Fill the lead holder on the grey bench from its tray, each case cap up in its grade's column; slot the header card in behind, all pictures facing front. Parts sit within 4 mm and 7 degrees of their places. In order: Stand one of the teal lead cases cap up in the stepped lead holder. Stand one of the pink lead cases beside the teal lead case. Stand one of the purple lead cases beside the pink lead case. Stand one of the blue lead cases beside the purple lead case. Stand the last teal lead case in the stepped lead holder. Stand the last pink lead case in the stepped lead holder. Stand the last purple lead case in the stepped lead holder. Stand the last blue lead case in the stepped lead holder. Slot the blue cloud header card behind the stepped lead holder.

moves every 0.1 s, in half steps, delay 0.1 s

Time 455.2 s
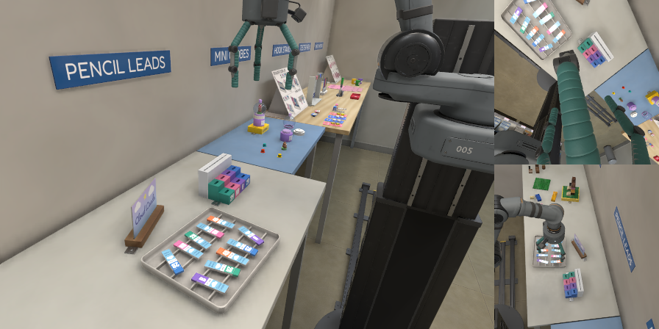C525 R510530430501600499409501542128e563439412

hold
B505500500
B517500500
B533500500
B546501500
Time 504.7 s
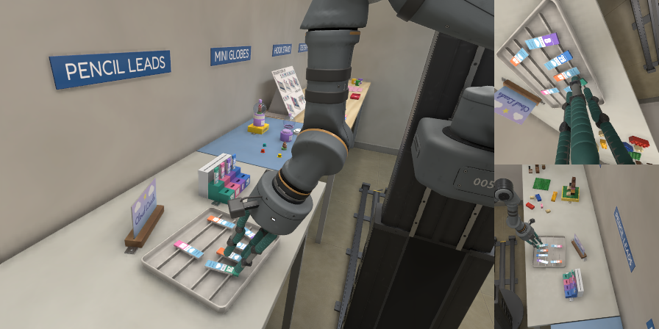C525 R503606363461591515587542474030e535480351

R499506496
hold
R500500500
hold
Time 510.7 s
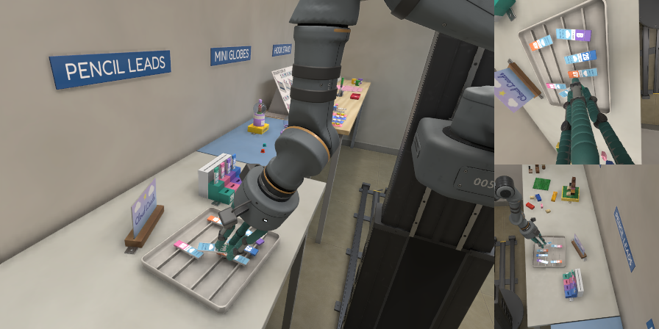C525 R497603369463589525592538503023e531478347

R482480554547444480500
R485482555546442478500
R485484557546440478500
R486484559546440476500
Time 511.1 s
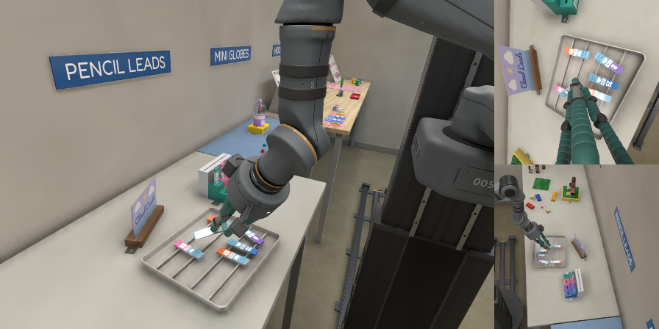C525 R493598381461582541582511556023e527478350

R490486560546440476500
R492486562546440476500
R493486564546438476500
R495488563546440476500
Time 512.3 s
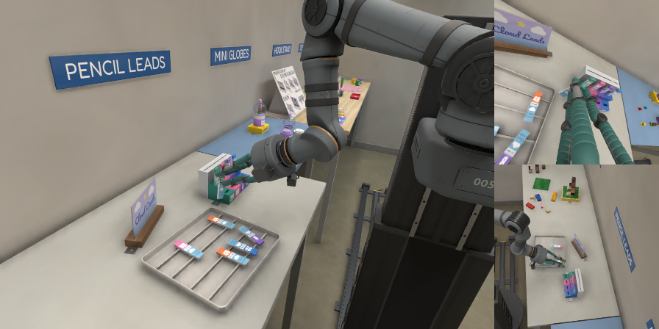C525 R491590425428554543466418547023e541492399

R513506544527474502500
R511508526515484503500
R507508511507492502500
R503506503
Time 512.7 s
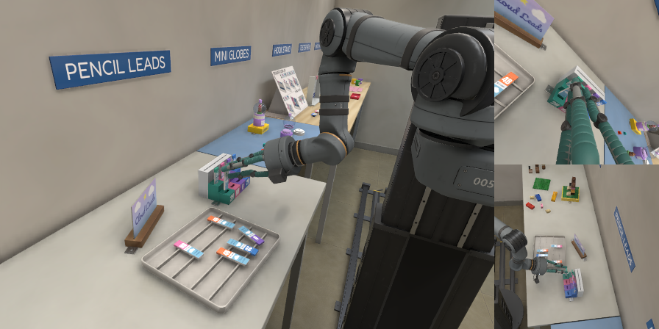C525 R493591435419545538460411521023e552500414

hold
hold
hold
hold
hold
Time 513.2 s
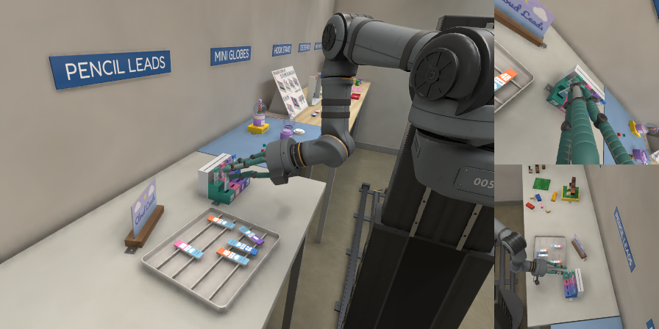C525 R494592435418544537460410519023e553501415

R500504502501500498500
R500510502503500497500
R498512500
R500510500
R500514500
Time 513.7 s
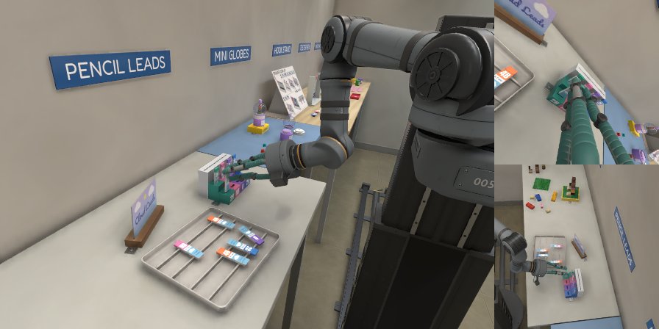C525 R494594436418544538459410517023e553503414

R500520500
R500522500
R502522500
R500518500
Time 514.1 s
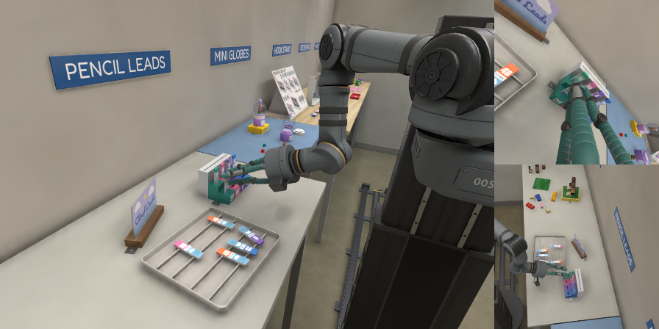C525 R493597436418544537459410517023e553507415

R500512500
R500506500
hold
hold
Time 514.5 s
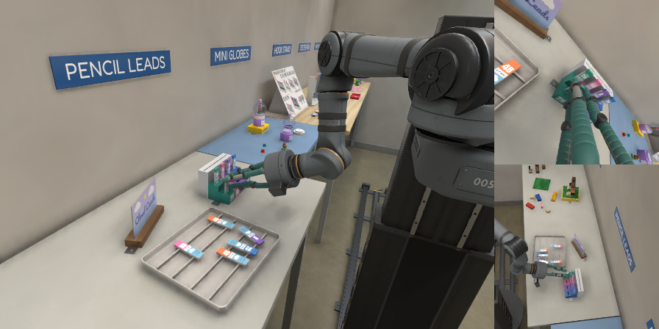C525 R494601436418544537459410517023e552509415

hold
R500500500500500500510
R500500500500500500507
hold
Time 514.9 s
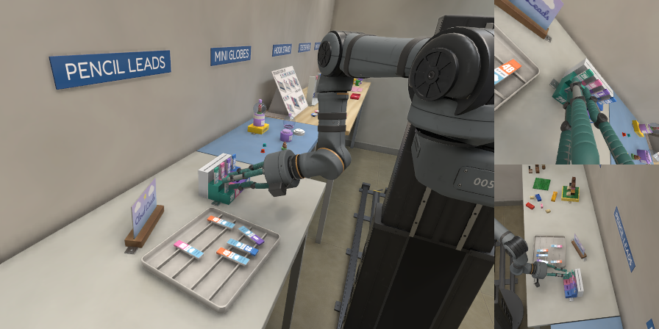C525 R494601436419544538459410517024e552509415

hold
hold
hold
hold
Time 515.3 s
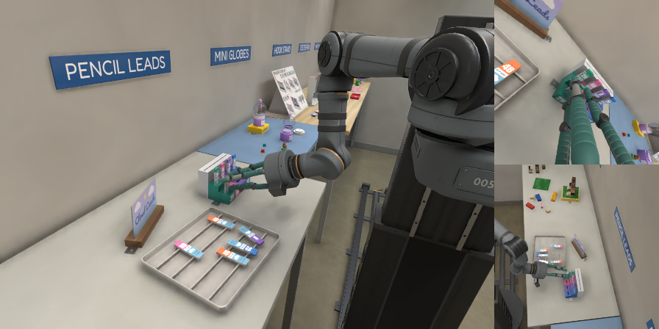C525 R494601436419544538459410517030e552509415

R507492496500500498500
R510482489499500494500
R503474479496500483500
R492474467491502471500
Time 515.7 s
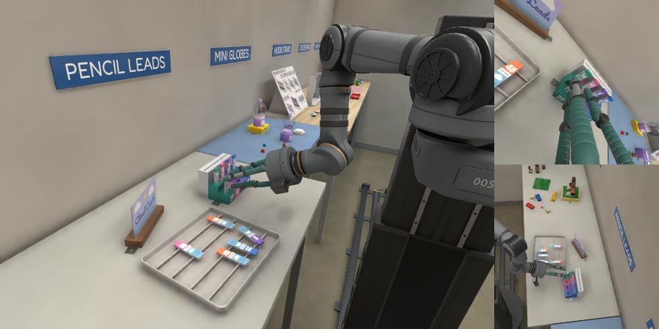C525 R495598434420548537456412518030e553506415

R477482458487502464500
R469490456486502460500
R465496457485504463500
R465500459483506465500
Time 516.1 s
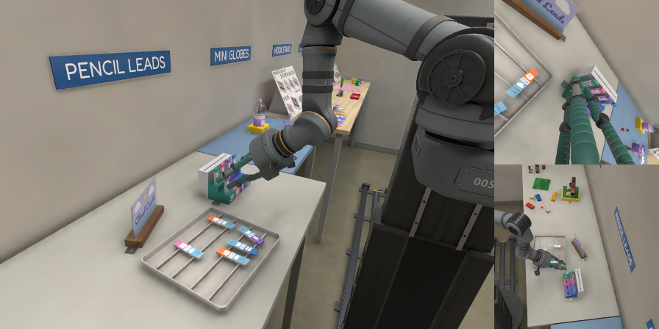C525 R491595427434567534437426525030e540486403

R466502461483506465500
R468502462484506467500
R470504462484506469500
R472506462484506469500
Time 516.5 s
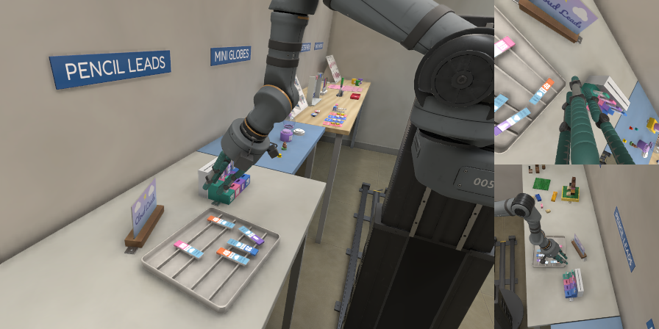C525 R483595417458587526421451537030e527474389

R472508462484506469500
R474508461483506471500e479524458
R475508455483506473500e475530465
R479508456483508473500e461528485
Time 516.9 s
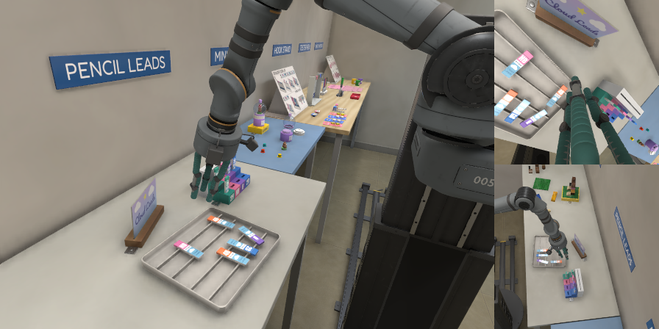C525 R477596408479597515414474545030e520475380

R478510460483508471500e452534497
R476510459483506471500
R479512456483506473500
R481512455482506476500
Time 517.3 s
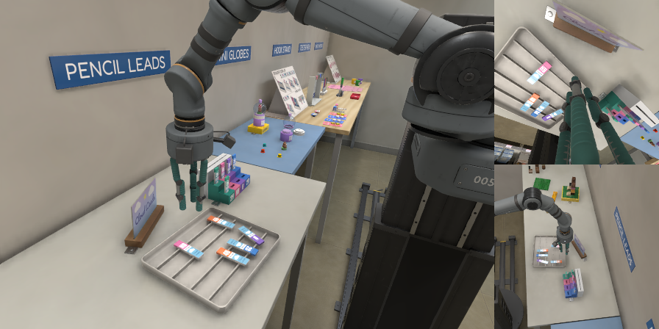C525 R472598400499600505414496550030e510482378

R483514457482504478500
R486516460482504478500
R488516460485502479500
R489516462486502483500
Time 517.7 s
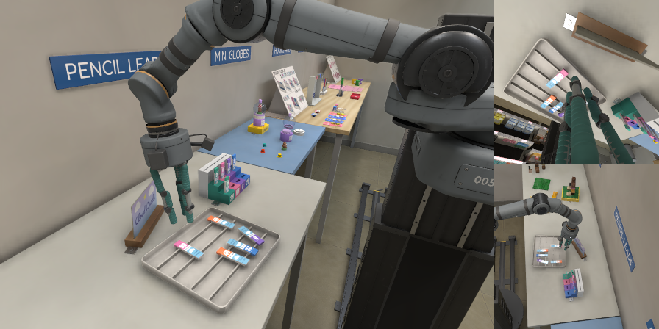C525 R468601390519598492417521552030e501493380

R493516465486502487500
R497518472487502491500
R499518478492500494500
R501516485495500497500
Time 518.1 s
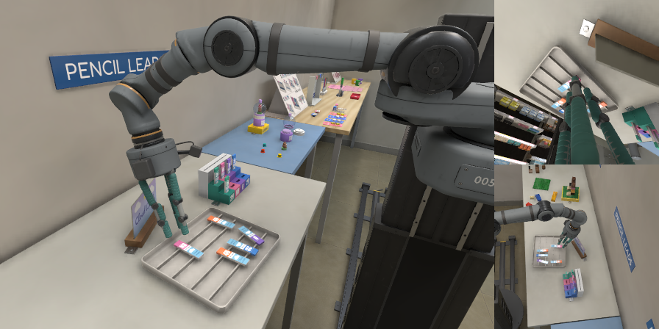C525 R467605383529594483421534551030e497507382

R500512492
R500506498
hold
R500502500
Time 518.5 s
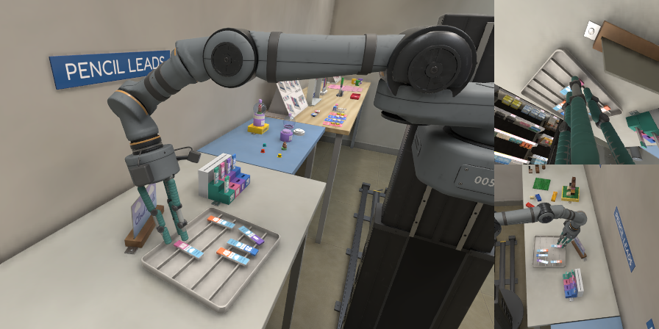C525 R467607381530594482421535550030e496511382

hold
hold
hold
R504506499
R508512498
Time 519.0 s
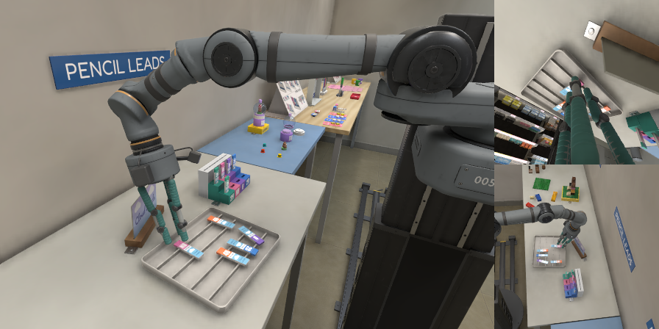C525 R467607381529594482421535550030e496511382

R509516496
R505518497
R503514497
R502510500
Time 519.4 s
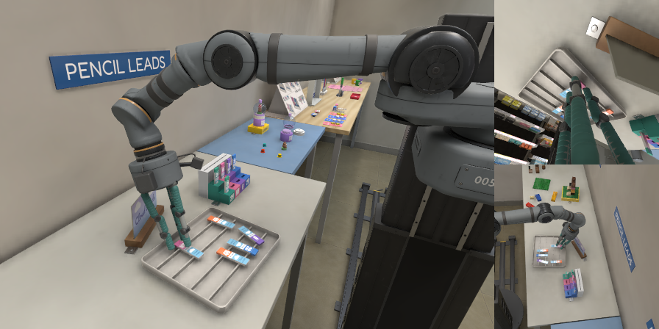C525 R469611380530594482421535550030e496512382

hold
hold
R500500500
hold
R500500500500500500489
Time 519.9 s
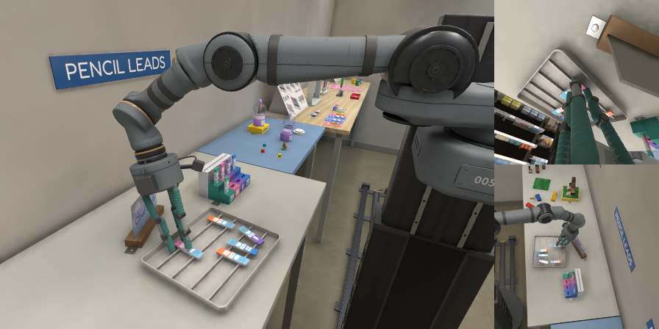C525 R469612380530594482421535550030e496512381

R498500500
hold
hold
hold
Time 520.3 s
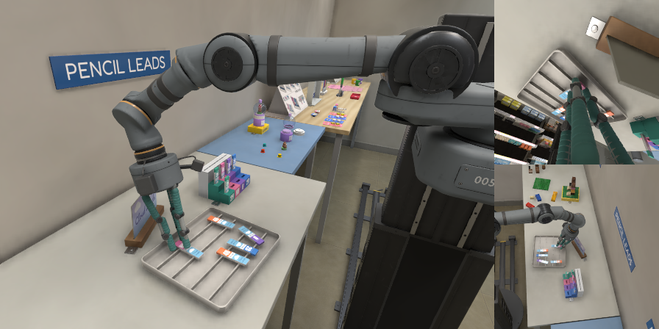C525 R469612380530594482421535550023e496513382

R500500500
R500498502500500500506
R503490503
R506482509502500500500
R518472522504500501500
R530466538509498504500
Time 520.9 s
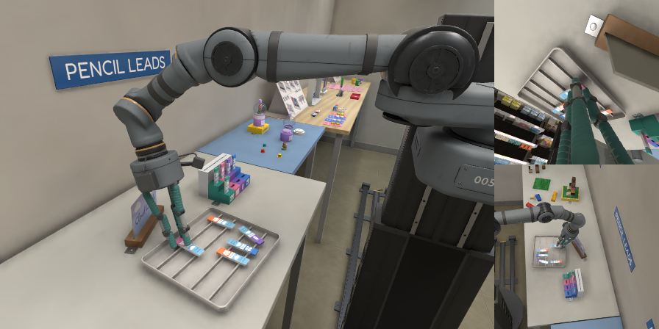C525 R469610381529594482421534550023e497510382

R537466549512498505500
R540470554514498507500
R541474558515496511500
R541476560516494515500
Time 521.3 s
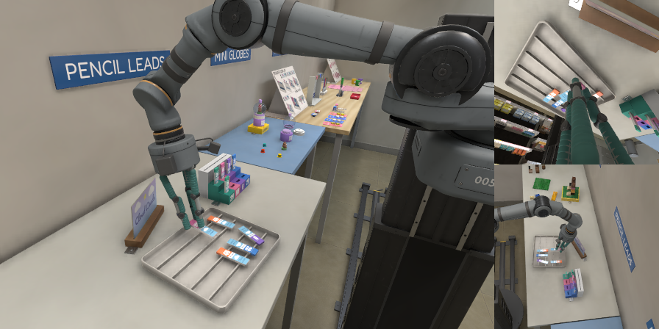C525 R476603391525596490419526552023e501494383

R542478564517494519500
R542478564518492522500
R540480564518492524500
R538480563519492526500
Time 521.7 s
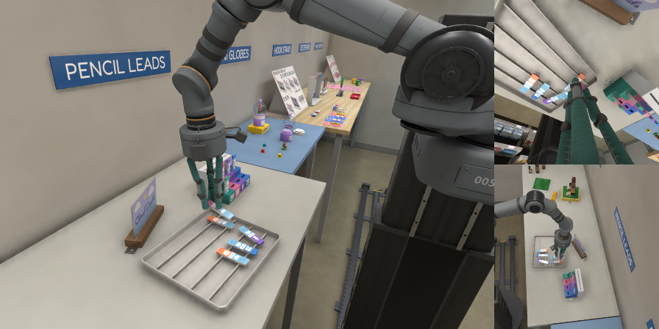C525 R484599403512599500414510551023e511479384

R533482560519492528500
R528486555518492531500
R524488550517492529500
R520488549517492529500
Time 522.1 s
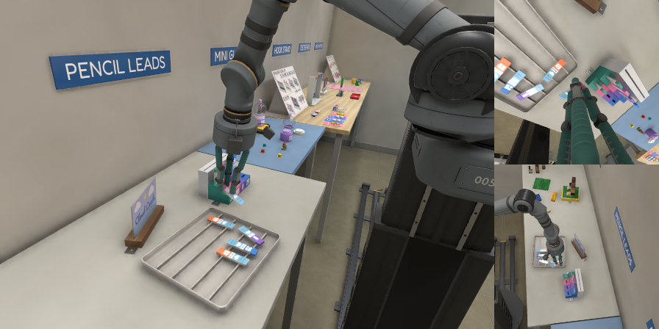C525 R493594418487598515412482544023e524471388

R518490547516494531500
R514492542514494534500
R512492540515492535500
R511492538515492537500
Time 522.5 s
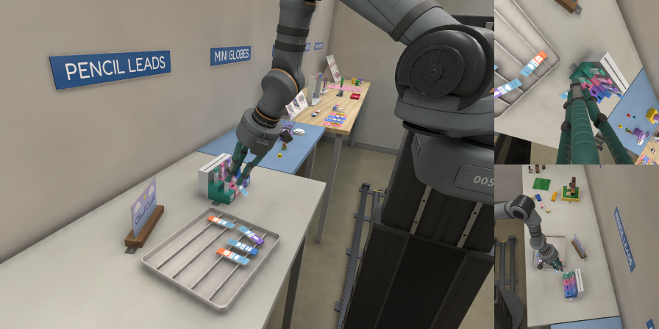C525 R497592428464590526418457537023e532468398

R508492541516494541500
R506494542517494545500
R501496537518494547500
R498498533518496549500
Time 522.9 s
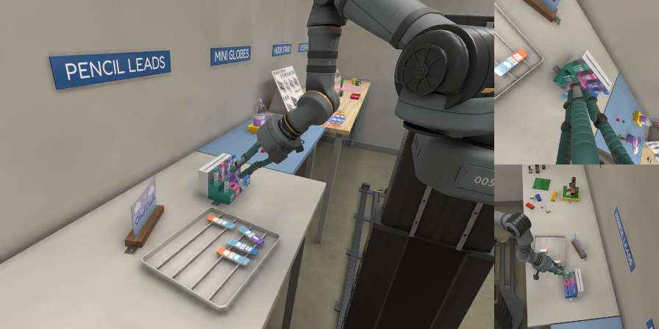C525 R499591437439572533433430526023e545479412

R497500530515498546500
R494504524512498540500
R492506516510498531500
R494508508505500521500
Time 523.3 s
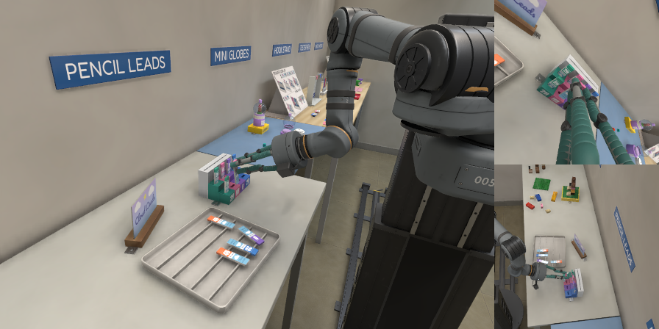C525 R498591443418544538460410517023e558501423

R497508505e506534515
R499506502
R499504502500500500500
R500502498
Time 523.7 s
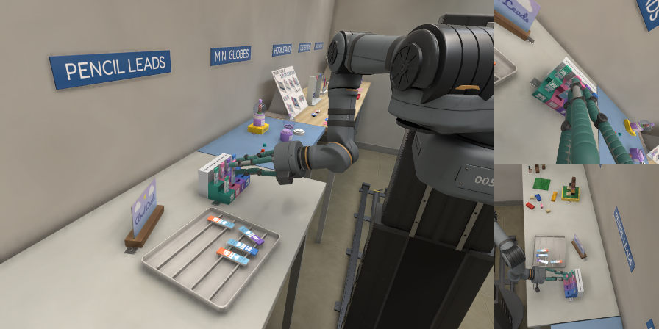C525 R498593444415534539469406515023e560509426

hold
hold
hold
R498506500
R500510500498498500500
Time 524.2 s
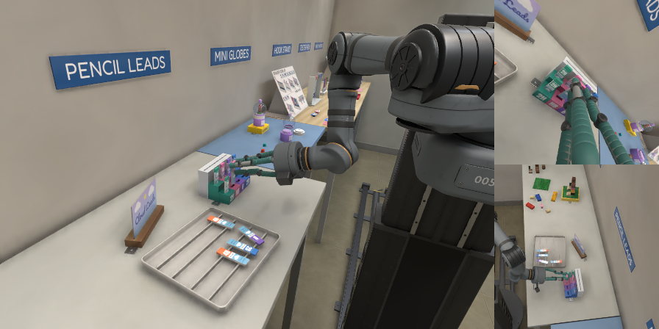C525 R498593444414534539469406515023e560509426

R500512500
R500512502
R500516500
R500520500
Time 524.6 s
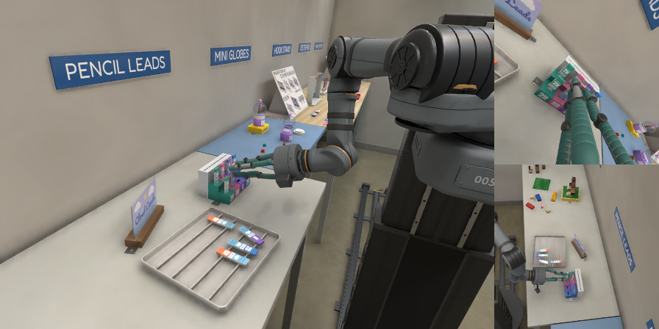C525 R497595444414534538469406515023e560512426

R500522500
R500522500
R500518498
R500512498
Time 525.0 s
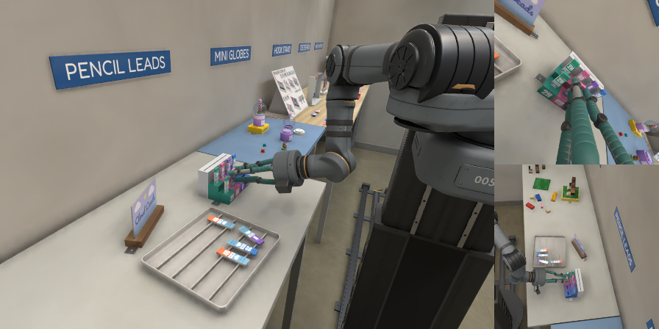C525 R497600444414534538469406515023e561516426

R500506500
hold
hold
hold
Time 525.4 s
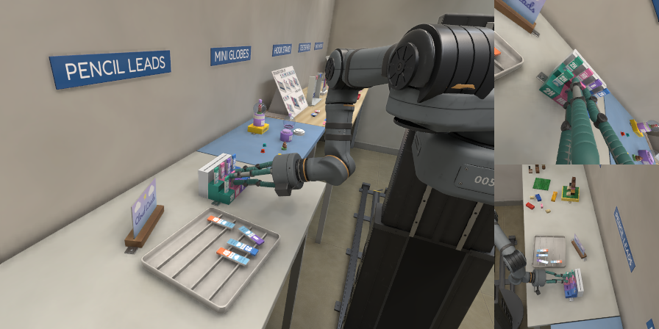C525 R497602444414534538469406515023e560518426

R500500500500500500510
R500500500500500500507
hold
hold
hold
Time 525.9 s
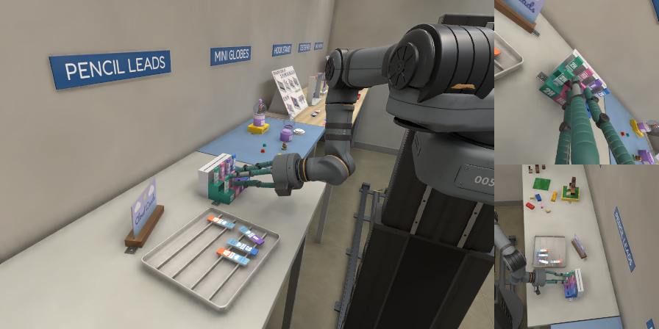C525 R497602444414534538469406515030e560518426

hold
hold
hold
hold
